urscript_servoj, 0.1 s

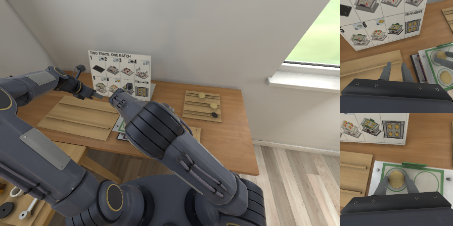R joints -67 68 -34 73 -3 41 51, 507 188 132, 46 0 -89, -1 -100 0, 46. L joints 21 25 -5 85 13 46 -67, 558 380 196, 43 -26 -87, -52 -86 0, 28. Torso joints 574. Base. Camera 47 2 719, 60 -1 -80, -1 -100 0
servoj([-1.1776, 1.1897, -0.5987, 1.2786, -0.0504, 0.7136, 0.8964]) # right
rq_move(149) # right
servoj([0.3600, 0.4440, -0.0791, 1.4760, 0.2265, 0.8061, -1.1692]) # left
rq_move(189) # left
set_torso([0.574])
set_base([0.000, 0.000, 0.0000])

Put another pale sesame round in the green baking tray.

servoj([-1.1767, 1.1942, -0.5981, 1.2806, -0.0500, 0.7072, 0.8981]) # right
rq_move(150) # right
set_base([0.000, 0.000, -0.0002])
